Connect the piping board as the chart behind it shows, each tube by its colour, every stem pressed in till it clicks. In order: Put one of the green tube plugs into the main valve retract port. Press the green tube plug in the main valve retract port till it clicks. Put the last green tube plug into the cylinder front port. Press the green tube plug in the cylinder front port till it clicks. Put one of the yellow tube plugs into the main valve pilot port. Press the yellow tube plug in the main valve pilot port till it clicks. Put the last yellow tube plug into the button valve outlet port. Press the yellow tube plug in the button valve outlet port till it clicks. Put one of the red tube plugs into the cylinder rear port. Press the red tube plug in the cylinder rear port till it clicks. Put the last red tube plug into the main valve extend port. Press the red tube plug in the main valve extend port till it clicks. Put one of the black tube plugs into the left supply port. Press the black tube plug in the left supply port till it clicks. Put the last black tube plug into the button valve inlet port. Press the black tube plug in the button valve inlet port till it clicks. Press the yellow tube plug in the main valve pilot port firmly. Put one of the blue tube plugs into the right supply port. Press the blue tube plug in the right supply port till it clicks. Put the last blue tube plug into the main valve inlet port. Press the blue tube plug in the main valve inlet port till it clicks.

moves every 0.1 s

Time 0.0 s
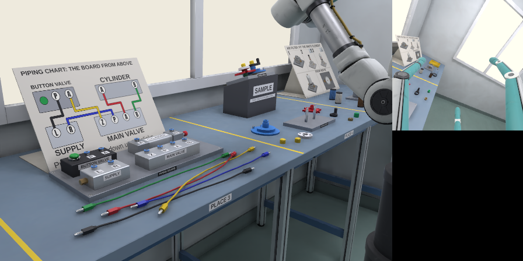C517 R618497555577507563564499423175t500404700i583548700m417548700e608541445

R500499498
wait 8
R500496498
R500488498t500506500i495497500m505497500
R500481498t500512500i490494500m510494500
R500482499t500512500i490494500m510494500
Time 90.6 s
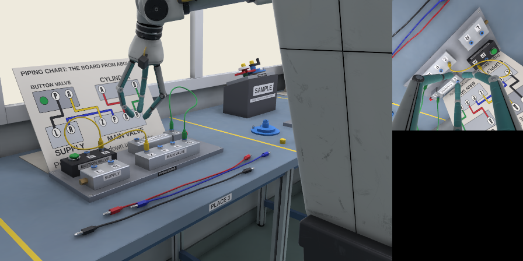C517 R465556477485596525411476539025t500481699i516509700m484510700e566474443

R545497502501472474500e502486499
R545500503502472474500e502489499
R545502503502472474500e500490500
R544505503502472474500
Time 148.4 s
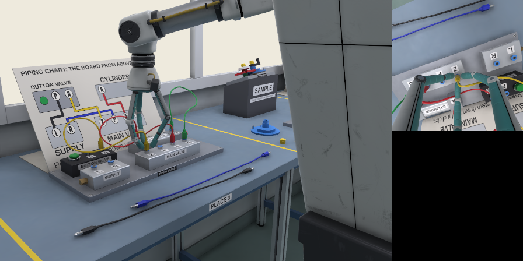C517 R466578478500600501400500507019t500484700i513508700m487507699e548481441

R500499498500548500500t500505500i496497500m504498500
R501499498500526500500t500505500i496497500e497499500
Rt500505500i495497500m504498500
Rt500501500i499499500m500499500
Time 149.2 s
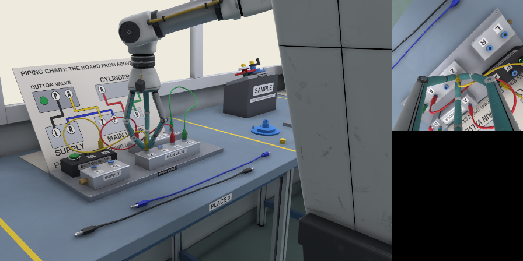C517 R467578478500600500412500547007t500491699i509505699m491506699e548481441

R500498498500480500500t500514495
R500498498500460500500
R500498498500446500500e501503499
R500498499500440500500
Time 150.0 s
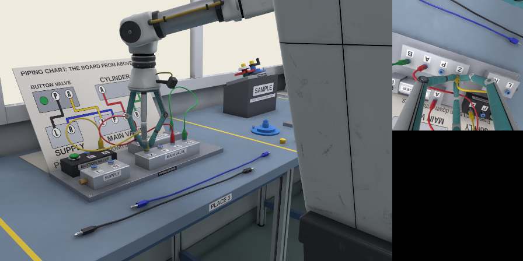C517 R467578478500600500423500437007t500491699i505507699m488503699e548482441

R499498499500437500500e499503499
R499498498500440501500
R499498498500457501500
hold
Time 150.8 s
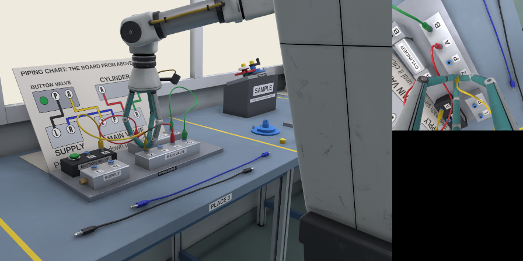C517 R467578478500600500478500403007t500491699i505507699m488503699e549483441

Rt500507498i492494497m510496497
Rt500499500i500500501m500500501
R499499498i501500500m499500500
Rt500499500i501500500m499501500
Rt500499500i501501499m498501499
Rt500498499i502501499m498502499
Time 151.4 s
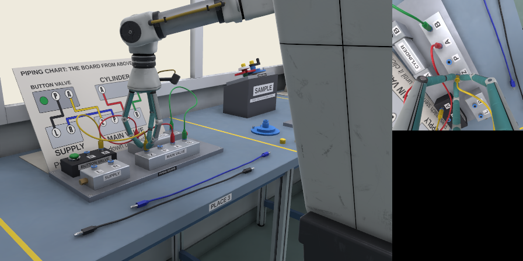C517 R467578478499600500478500403012t500488699i508508699m487503700e549483441

Rt500497499i503502499m498502499
Ri502501500m498501500
Rt500498501i502500501m500501501
Ri502499501m501502501
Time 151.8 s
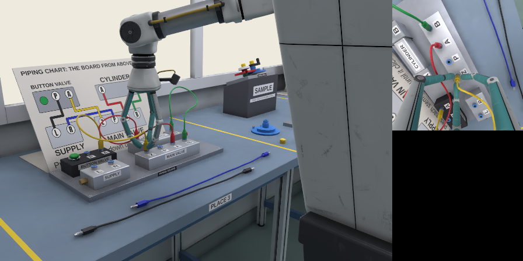C517 R466578478499600500477500403018t500485699i511509699m485506700e549483441

R500498498500511500500i502499500
R500497498500530500500i502499500m501502500e497499500
R500497498500547500500
R500497499500556500500e498497499
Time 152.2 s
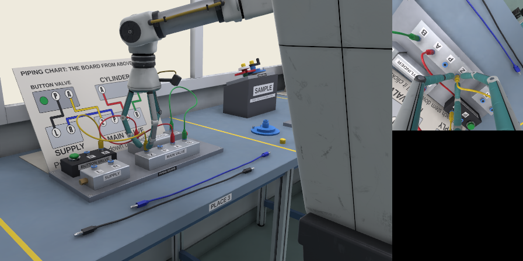C517 R466578478500600500445500416019t500484700i513508699m486508700e549482441

R500498499500559500500
R500498499500560500500
R500499498500550500500t500505500i497498500m505497499e498500499
R500499498500532500500
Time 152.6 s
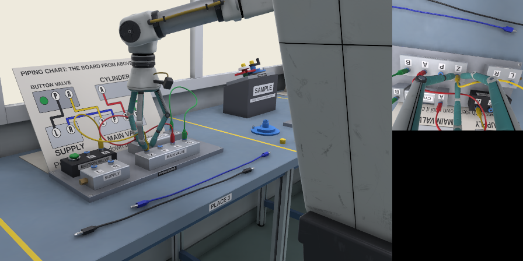C517 R466578478500600500406500466014t500487700i512507699m488506699e548482441

Rt500505500i496498500m505497500
Rt500501500i496498500m500501500
hold
Rt500503499i499499499m503498499
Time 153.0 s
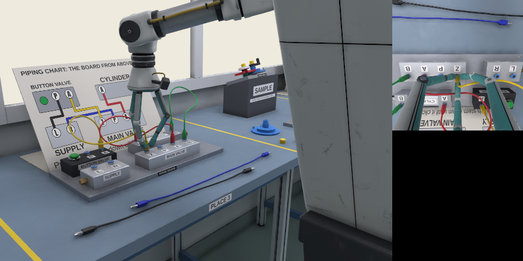C517 R466578478500600500404500473011t500488700i509506700m489507700e548481441

Rt500508497i493496497m509494497
Rt500512496i488493495m514492495
R500498498500490500500t500511496
R500498498500471500500
R500499499500455500500
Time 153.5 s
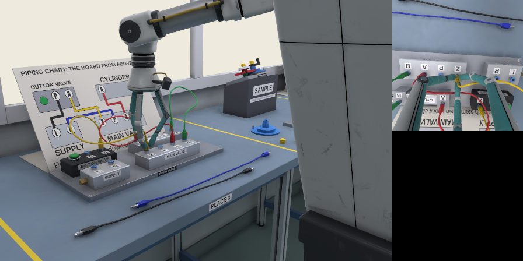C517 R466578478500600500407500462008t500490699i508506699m490505699e548482441

R500499499500445500500m514492494e500501499
R500499498500442500500
R500499498500441500500t500511496i488492495
R500499498500441500500m515492494
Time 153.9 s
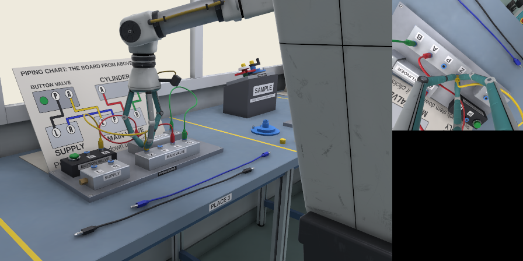C517 R467578478500600500442500418008t500490699i508506699m490505699e548482441

R500499498500441500500t500512496i487491494m516492494e500503499
R500499498500441501500t500514495i485490493m518491493
R500499498500441501500m518490492
R500499498500441500500e498501499
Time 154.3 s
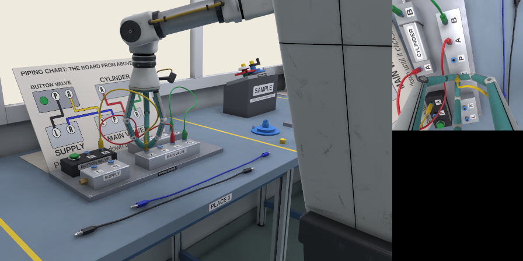C517 R467578478499600499507499400007t500490699i508505699m491505699e549483441

R500499498501441500500
R499499498501451500500
R500499498500470500500
R500499498500486500500
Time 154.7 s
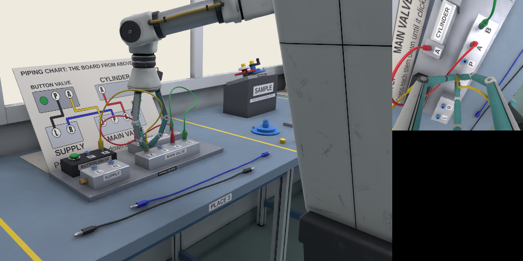C517 R467578478500600500567500425007t500490699i508505699m491505699e549483441

hold
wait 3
Rt500508497i490494496m512494495
Rt500499499i501500499m501500498
Rt500492500i508504500m494504500
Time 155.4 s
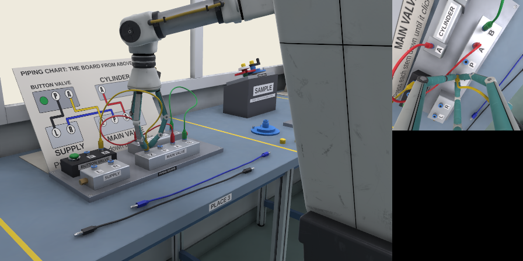C517 R467578478500600499569500428009t500489699i509506699m490505699e549483441

Rt500491501i508504501m493505501
Rt500493501i507504501m493504501
R500496499t500498500m497501500
R499483500i501500500
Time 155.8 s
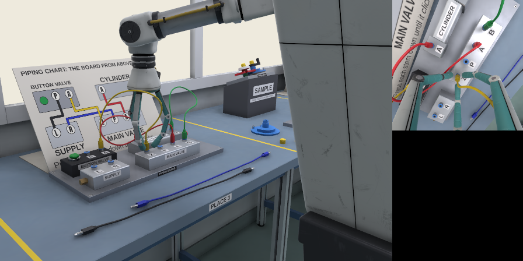C517 R466578478500600499570500428027t500480700i517510699m483510699e549483441

R498468501i499499500m501500500
R496449502e499477500
R495435502500501500500e498470499
R495426501500507500500e497465498
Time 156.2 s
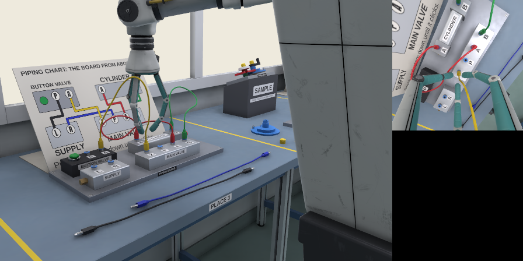C517 R465564479499600500569500428025t500481699i516509699m484510699e549477441

R495424498500515500500
R496427494500532500500
R496430489500548500500e496468496
R496429482500559501500m495505501e499466495
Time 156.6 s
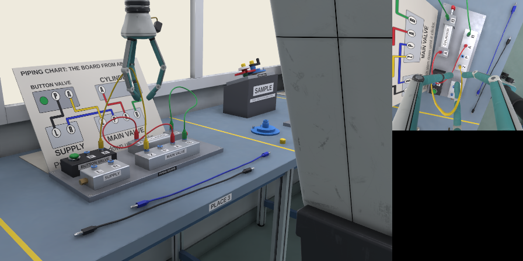C517 R464546480500600500551500414022t500481699i516509699m487506699e549465440

R499437477499564501500e501468495
R499450473499565500500m499500500e504473495
R499455467498565500500e506473495
R501464457497565502500e515477497
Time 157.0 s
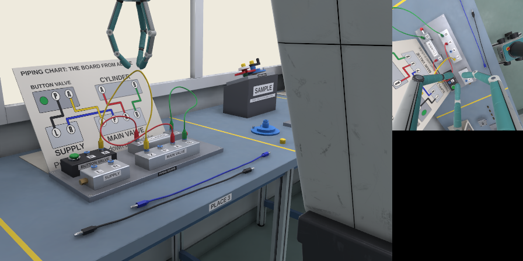C517 R463525472499600500480500402025t500481699i516509699m483510699e551454438

R503473450494565504500e523481499
R503488447490565505500e528489501
R504499446487564506500e531495503
R503510446485564505500e532500503
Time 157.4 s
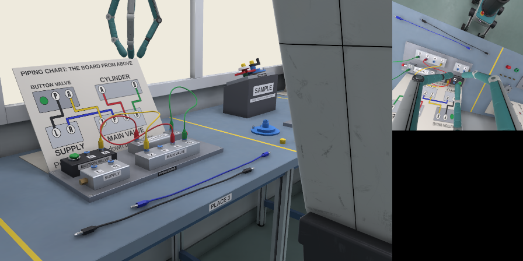C517 R463517454492600495414490450025t500481699i516509699m483509699e560449438

R503518447483564504500e532506504
R503526450481563503500e529509504
R502531453478563501500e528511504
R502536457476562500500e525514504
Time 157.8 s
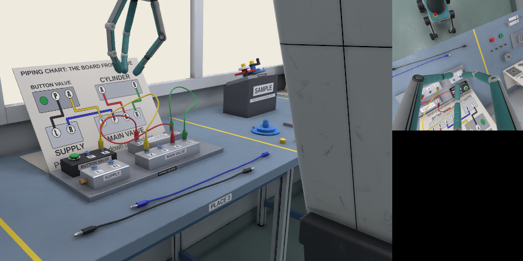C517 R464523438482597487402483514025t500481699i516509699m483509699e569450439

R501539460475561498500e523516504
R501543463473560497500e521519504
R500546466472559495500e518520504
R500548469470558494500e515522504
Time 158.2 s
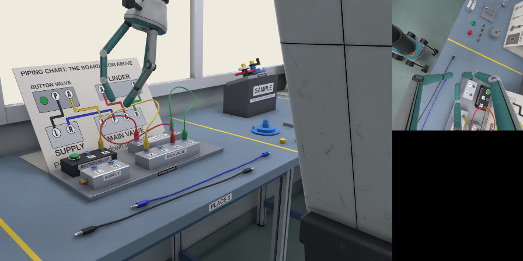C517 R463539423469592475443503582025t500481699i516509699m483509699e576455441

R499550473468557493500e513524504
R498552476466556491500e508525504
R497553479465555490500
R496554481463553488500
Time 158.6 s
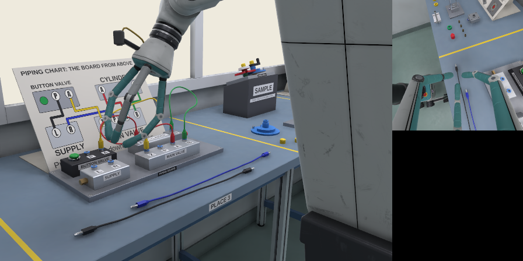C517 R462554415459585466498536593025t500481699i516509699m483509699e578463442

R496554483463550488500
R495551486467542489500e494531503
R494547488473531492500e491531502
R493538491483519496500
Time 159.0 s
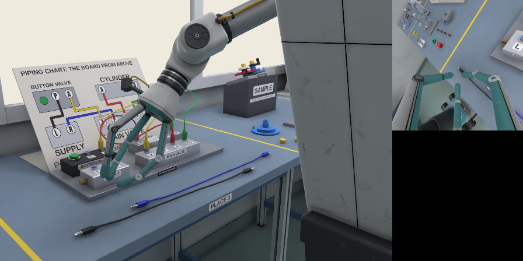C517 R460571410449575458548565558025t500481699i516509699m483509699e576473443

R493530492
R495518494
R497508496500501500500
hold
